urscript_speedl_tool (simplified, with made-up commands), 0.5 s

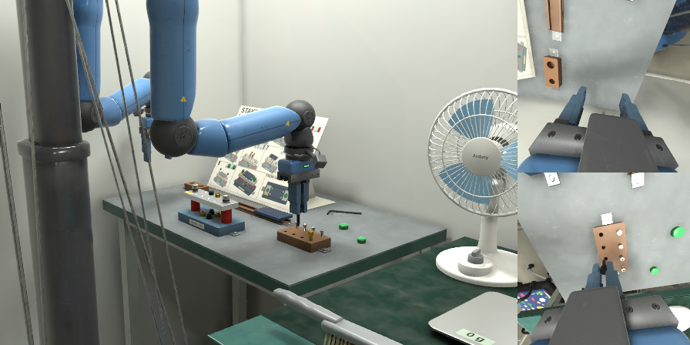R 94 414 1401, 0 100 0, 77 0 64, 12. L -310 369 1812, 0 100 0, -77 0 -64, 63. Base. Camera 511, 0 23 97, 100 0 0

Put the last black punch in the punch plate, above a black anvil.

right: speedl(in_tool([0.199, -0.063, -0.075, 0.00, 0.00, 0.00]), a=5)
right: rq_move(254)
left: speedl(in_tool([0.000, 0.000, 0.000, 0.00, 0.00, 0.00]), a=5)
left: rq_move(84)
set_base([0.000, 0.000, 0.000])
